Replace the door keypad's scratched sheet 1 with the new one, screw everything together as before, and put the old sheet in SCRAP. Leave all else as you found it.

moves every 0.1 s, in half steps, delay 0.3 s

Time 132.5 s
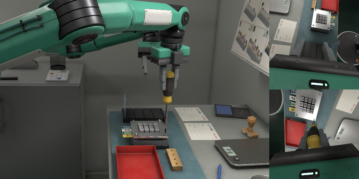C518 R528585521500600501596500528029e468523449 L521592584507571430400500490052e433581650

R497510497500504500500
R499504499500500500500
hold
hold
R497502497500450500500
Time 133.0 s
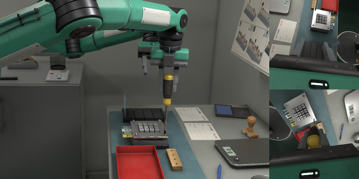C518 R528587521501600502599500485029e468522449 L521592584507571430400500490052e433581650

R497502497501402501500
R497502497501380501500
R498502496501376501500
R497502497501376501500
R497502497500376500500e510524504
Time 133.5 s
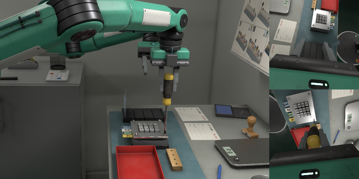C518 R528587521500600502596500528029e469525448 L521592584507571430400500490052e433581650

R497502497500376500500
R498502496500376500500
R498502496501376501500
R498502496501376501500
R500502497501376501500
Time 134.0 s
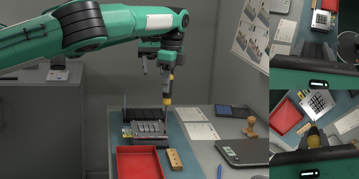C518 R528587521498600500529500596029e471529447 L521592584507571430400500490052e433581650

R500502497501376499500e506516503
R500502497501376499500
R500502497503376500500
R500502497501376501500
R500502497503376500500
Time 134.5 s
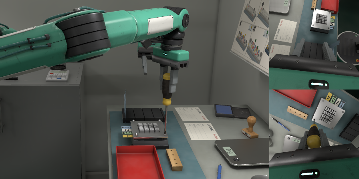C518 R528587520499600498420500561029e473535447 L521592584507571430400500490052e433581650

R500502497503376500500
R500502497503376500500e504514496
R500502500500376500500
R500502500500376500500
R499502499501376501500
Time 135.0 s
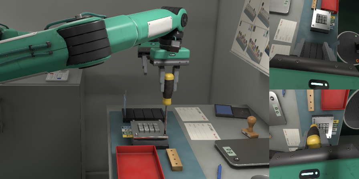C518 R528587520501600498410500456029e474538445 L521592584507571430400500490052e433581650

R499500499503384500500
R499492499503424500500
R499484499500476500500
R499484499500542500500
R497492497501592499500e499486510
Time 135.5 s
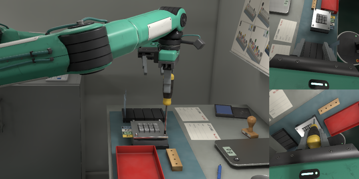C518 R528587520502600499485499401029e474541444 L521592584507571430400500490052e433581650

R497498497501616499500
R497496497500622500500
R497498497500622500500
R497498497499622499500
R497498497499622499500
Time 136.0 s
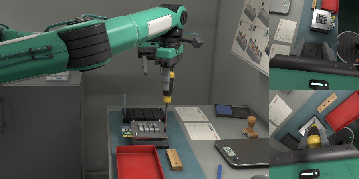C518 R528585520502600499438500422029e473538445 L521592584507571430400500490052e433581650

R496496499500622497500e497486511
R496496499500622497500
R497496497501622499500
R497500497500622500500
R499498499500622500500
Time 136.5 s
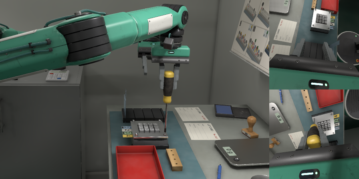C518 R528585520500600497402501521029e472534447 L521592584507571430400500490052e433581650

R499496499499620499500e496484513
R497496497499622499500
R497498497500622497500
R499498499501622499500
R499498499500622500500
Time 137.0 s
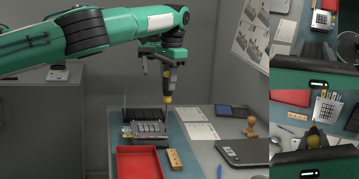C518 R528585520498600499474501596029e471530447 L521592584507571430400500490052e433581650

R499498499500622500500
R497496500499622499500e492478512
R497496497499622499500
R497498497500622500500
R499500499501614499500
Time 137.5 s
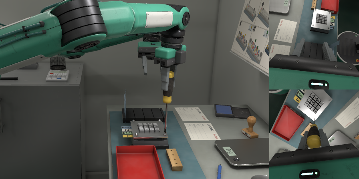C518 R528585521499600502575500567029e469525448 L521592584507571430400500490052e433581650

R500508497500572500500
R497512497500528500500
R497512497
hold
hold
